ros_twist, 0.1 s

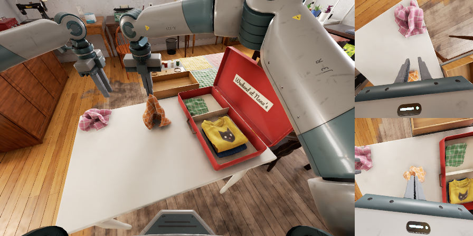R 619 125 216, 6 -1 -100, 0 -100 1, 2. L 636 324 204, 0 -7 -100, 100 0 0, 29. Base. Head 0 48. Camera 135 2 585, 67 0 -75, 0 -100 0

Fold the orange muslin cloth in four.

right_twist: {linear: {x: -0.108, y: -0.001, z: -0.113}, angular: {x: 0.00, y: 0.00, z: 0.00}}
right_gripper: {position: 0.004}
left_twist: {linear: {x: 0.019, y: -0.028, z: -0.040}, angular: {x: 0.00, y: 0.00, z: 0.00}}
left_gripper: {position: 0.029}
cmd_vel: {linear: {x: 0.000, y: 0.000}, angular: {z: 0.00}}
head: {pan: 0.00, tilt: 0.00}
